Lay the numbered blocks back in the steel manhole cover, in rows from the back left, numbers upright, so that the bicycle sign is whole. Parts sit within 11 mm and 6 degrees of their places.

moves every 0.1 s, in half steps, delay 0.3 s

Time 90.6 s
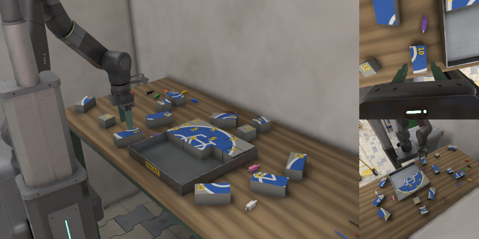C526 R441668571500600500548500412061e398536537

R498534500500500500460
R498520500500500500460
R498506500500500500460
R498500498502500498460
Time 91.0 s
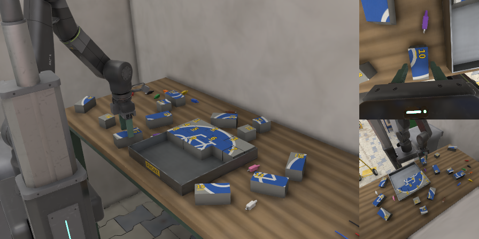C526 R441677572500600500548500412061e403539544

R498500500502500498490
R498500500500500500490
R498500500500500500490
hold
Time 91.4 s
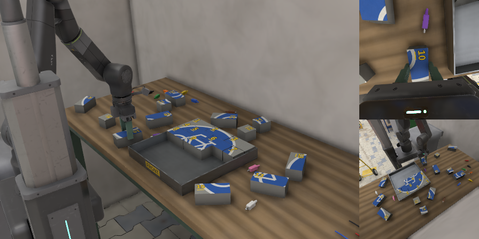C526 R441678571500600501548501412048e403539545

hold
hold
R498482500
R498462500
R500442500
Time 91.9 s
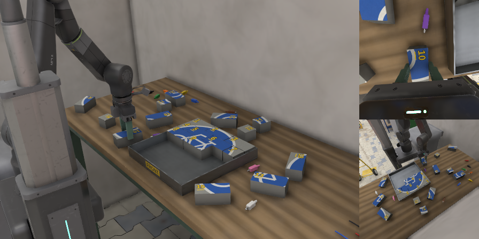C526 R441678571499600500548501412048e403539545

R502434496500498500500
R513444487500490500500
R530460479500480500500
R554474465500466500500
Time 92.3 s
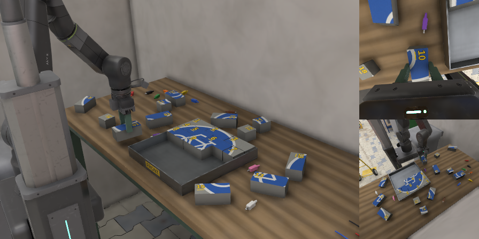C526 R441666571500600501549501413048e397535536

R573480453500452500500
R584486444500444498500
R590490440500440498500
R592494436498438500500
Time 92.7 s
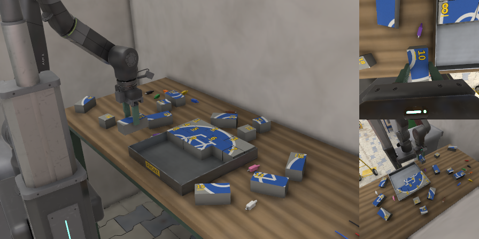C526 R452661564499600501568501427048e399535531

R592498436498438498500
R592498436500440498500
R592498438500440498500
R592498438498438500500
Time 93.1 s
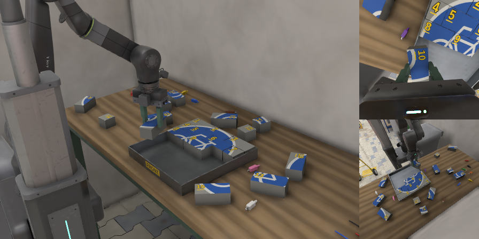C526 R472661551499600500594501465048e410537530

R592500438498438500500
R592502438500438498500
R590504440500440498500
R583506446500444498500
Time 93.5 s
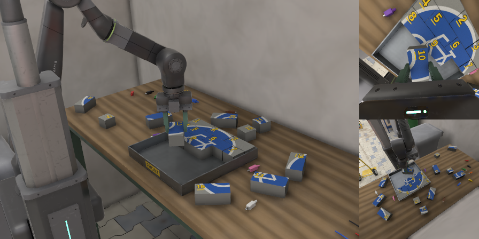C526 R496661535499600500599501517048e424542528

R573508453500450500500
R554506465500464500500
R532504477500476498500
R513500489
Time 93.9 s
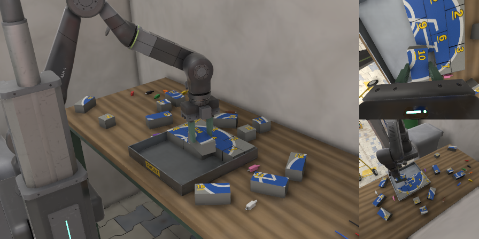C526 R512663525499600500586501551048e437548524

hold
hold
hold
R500504502
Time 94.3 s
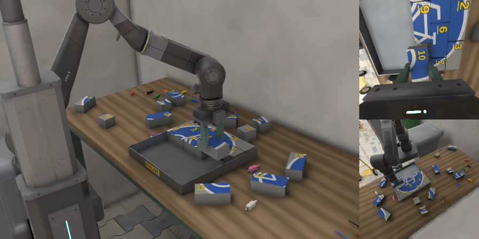C526 R516664522500600500580500560048e441551523

R500516502
R500530502
R498538502
R498538502
R498534502
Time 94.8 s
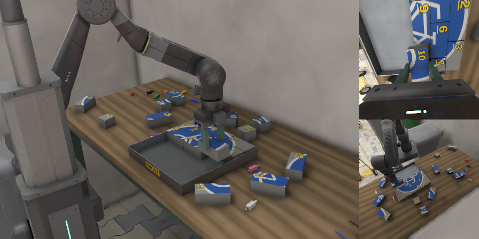C526 R517667522500600500580500560048e443552524

R498524502
R496516502498498500510
R496506500498498500505
R498500500500500500500
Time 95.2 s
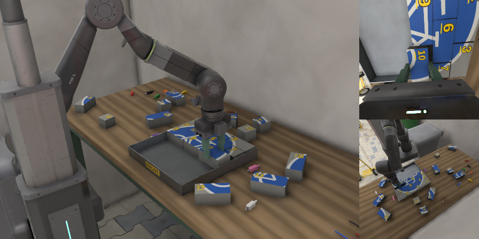C526 R517676522500600500580500560048e447556525

hold
R500498502502500498500
R498494502507500489500
R496488500514500479500
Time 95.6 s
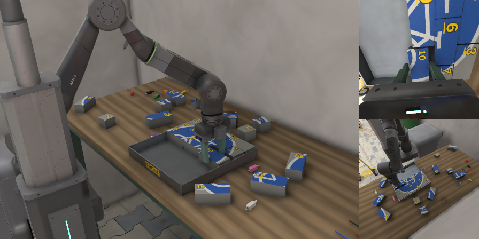C526 R517677522500600500580500560057e448556525

R496486500518500476500
R502488502516500477500
R509492511509500487500
R517496516
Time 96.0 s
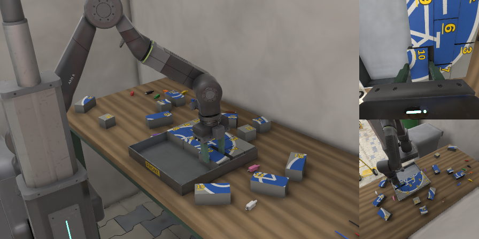C526 R517676522510599507579488560053e443552522

R513498511
hold
hold
R498498502
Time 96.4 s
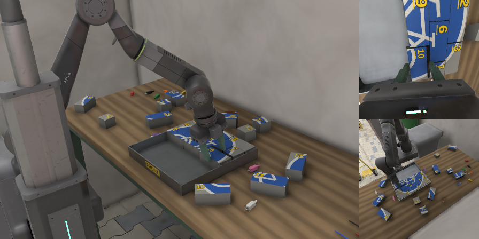C526 R519675524518597513578478559054e443552521

R498496502
R496482500
R494468501500498500507
R486462517495494506500
R479466536493488509500
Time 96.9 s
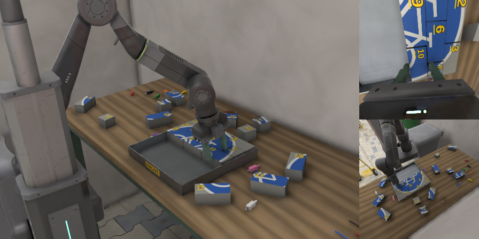C526 R520673524518598513578478559053e442551521

R468472565491476511500
R458478586489468511500
R450486602489464509500
R448492608489462509500
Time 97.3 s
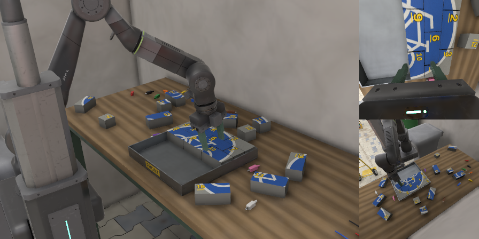C526 R514666535509599509570487570060e437549525

R448498608487460509500
R450500610489460507500
R450498610494460503500
R451498612498460502500
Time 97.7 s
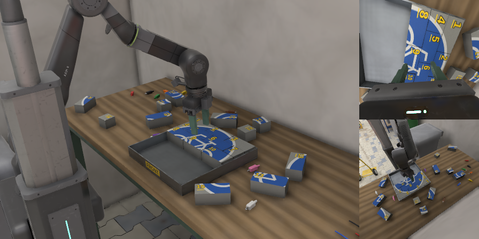C526 R505664555502600502551497586060e433548537

R451500612500460502500
R451500612502460500500
R451498612502460500500
R451498612502460500500
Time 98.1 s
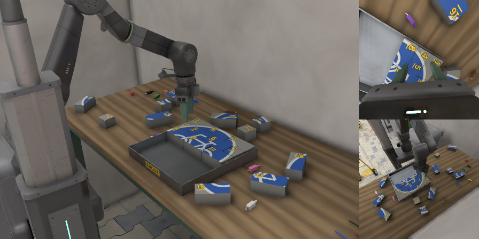C526 R495664580500600499522501598060e428550548

R454500610502462500500
R454502610500462500500
R451502612500460500500
R452506610502460500500
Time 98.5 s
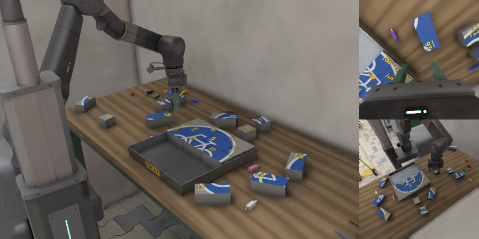C526 R484664604500600500492500600060e423553560

R456508600502464500500
R464508587502470500500
R472508564502478500500
R480506540500484500500
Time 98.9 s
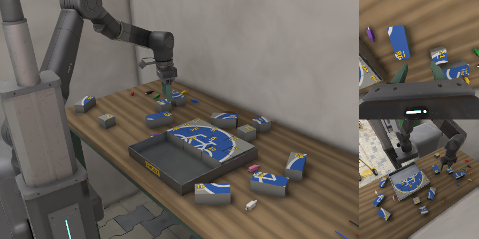C526 R474666628500600499463501593060e418559572

R490502517
hold
R500498498502500500500
hold
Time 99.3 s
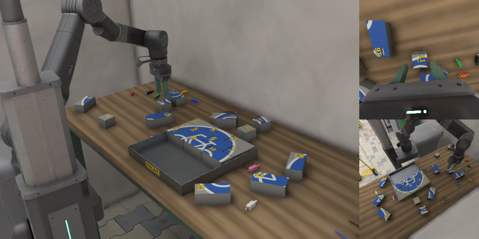C526 R470667639500600499452501587060e417563578

R500502498
R502518498
R504538498
R502546498
